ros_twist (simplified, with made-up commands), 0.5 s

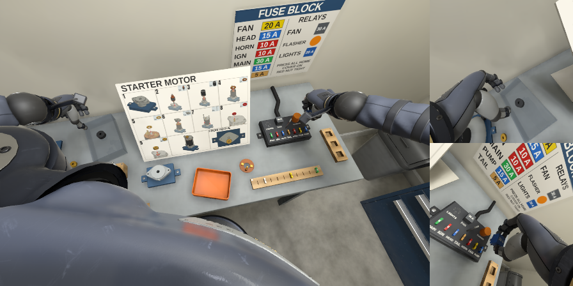R 623 -132 133, 17 -18 -97, 81 58 3, 20, tips 15 28 124, 24 64 125, 6 64 125, -10 42 56, -22 42 51. L 278 573 160, 0 0 -100, -75 -66 0, 44, tips 15 -17 124, 23 -77 125, 6 -76 125, -10 -40 66, -21 -39 60. Base. Head 23 63. Camera 109 24 709, 42 18 -89, 39 -92 0

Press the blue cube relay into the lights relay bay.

right_twist: {linear: {x: -0.052, y: 0.207, z: -0.013}, angular: {x: 0.00, y: 0.00, z: 0.00}}
right_gripper: {position: 0.006}
right_thumb: {thumb_x: 0.000, thumb_y: 0.000, thumb_z: 0.000}
right_index: {index_x: 0.000, index_y: 0.000, index_z: 0.000}
right_middle: {middle_x: 0.000, middle_y: 0.000, middle_z: 0.000}
right_ring: {ring_x: 0.001, ring_y: 0.003, ring_z: -0.002}
right_little: {little_x: 0.000, little_y: 0.000, little_z: 0.000}
left_twist: {linear: {x: 0.000, y: 0.000, z: 0.000}, angular: {x: 0.00, y: 0.00, z: 0.00}}
left_gripper: {position: 0.044}
left_thumb: {thumb_x: 0.000, thumb_y: 0.000, thumb_z: 0.000}
left_index: {index_x: 0.000, index_y: 0.000, index_z: 0.000}
left_middle: {middle_x: 0.000, middle_y: 0.000, middle_z: 0.000}
left_ring: {ring_x: 0.000, ring_y: 0.000, ring_z: 0.000}
left_little: {little_x: 0.000, little_y: 0.000, little_z: 0.000}
cmd_vel: {linear: {x: 0.000, y: 0.000}, angular: {z: 0.000}}
head: {pan: 0.00, tilt: 0.00}
